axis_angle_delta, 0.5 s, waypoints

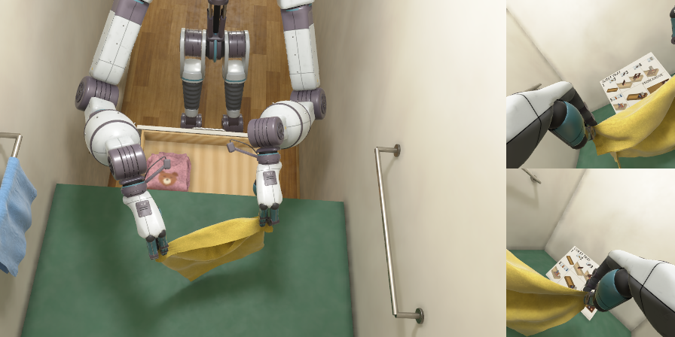R 849 -180 1130, 38 11 -92, 88 25 40, 0, tips 22 49 154, 32 66 155, 6 63 153. L 773 113 1130, 40 5 -92, -91 -12 -40, 0, tips 18 -46 152, 28 -61 154, 6 -56 152. Base. Camera 1246 -87 2385, -45 13 -88, 6 99 11

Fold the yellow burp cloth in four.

right position: 5.3 2.2 3.3; rotation: 0.13 -0.44 0.89 6.8; thumb: 0.2 2.8 -1.1; index: -0.3 -1.9 -0.8; middle: 0.1 -0.6 -0.3
left position: 2.0 1.2 3.3; rotation: 0.07 -0.40 0.91 6.9; thumb: 0.6 -2.0 -0.7; index: 0.1 1.8 -0.8; middle: 0.1 0.4 -0.2
